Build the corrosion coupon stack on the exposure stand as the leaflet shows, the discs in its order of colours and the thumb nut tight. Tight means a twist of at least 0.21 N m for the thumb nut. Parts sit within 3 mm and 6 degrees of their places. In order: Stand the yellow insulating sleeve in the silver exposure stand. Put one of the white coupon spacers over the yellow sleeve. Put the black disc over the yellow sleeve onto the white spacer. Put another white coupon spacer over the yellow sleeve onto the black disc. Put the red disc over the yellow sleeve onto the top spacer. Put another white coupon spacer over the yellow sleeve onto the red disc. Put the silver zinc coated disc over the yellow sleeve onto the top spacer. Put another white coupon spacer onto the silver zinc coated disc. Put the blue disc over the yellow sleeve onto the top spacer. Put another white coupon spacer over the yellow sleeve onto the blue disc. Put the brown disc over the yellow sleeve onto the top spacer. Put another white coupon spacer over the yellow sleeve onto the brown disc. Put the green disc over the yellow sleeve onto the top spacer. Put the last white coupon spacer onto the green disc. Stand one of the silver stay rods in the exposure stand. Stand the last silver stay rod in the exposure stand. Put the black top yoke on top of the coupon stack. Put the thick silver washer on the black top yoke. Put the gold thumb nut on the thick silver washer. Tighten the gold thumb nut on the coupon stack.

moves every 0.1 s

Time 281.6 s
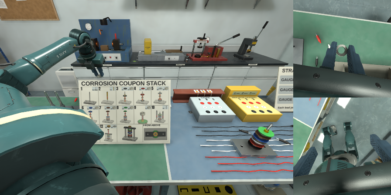C533 R574515266500600500573500431110e606494206 L437565408504591542599500489023e402538320 E544534

L554494503500512500500
L554494501500511499500
L554494499500511499500
L554495498500511500500
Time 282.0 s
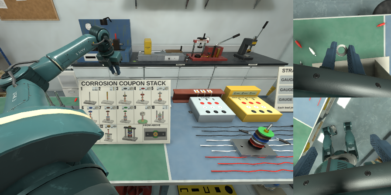C533 R574515266500600500573499431110e606494206 L461563408512591540596500472023e411540329 E544534

L554497497501511500500
L555497495501511499500
Re500501500 L554498492500511499500e524499516
L554499491500511500500
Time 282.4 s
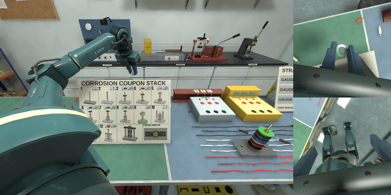C533 R574515266500600500573500431110e606493206 L485561406519591538590500456023e422540337 E544534

L553498490501511499500
L553500489501511499500
L553500489501511499500
L553500490501511499500
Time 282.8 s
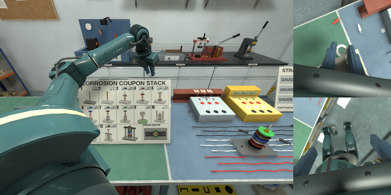C533 R574515266500600500573500431110e606493206 L509561401526590536581500442023e435540344 E544534

L553499489501511499500
L553499487501511499500
L553500485500511499500
L552501483500511499500
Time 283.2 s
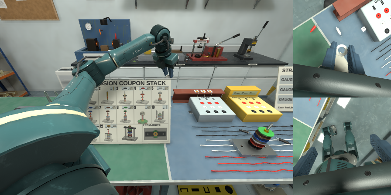C533 R574515266500600500573499431110e606493206 L533561395532589531570499429023e450540348 E544534

L551502480501511499500
L550503478501511499500
L548503476501512499500e531496500
L547503474501512499500e531497499
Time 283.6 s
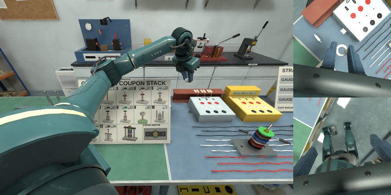C533 R574515266500600500573499431110e606494206 L555562385538589526556500417023e465540349 E544534

L544503472501511499500
L540504472500511499500
L530503478500509499500
L521503483500506499500
